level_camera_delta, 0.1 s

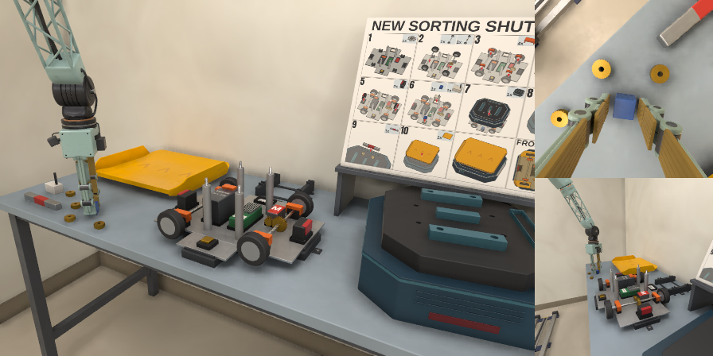R -526 476 1030, 0 100 0, -22 0 98, 48. Base. Camera 510, 1 34 94, 100 -3 0

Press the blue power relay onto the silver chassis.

R500499500500500500471
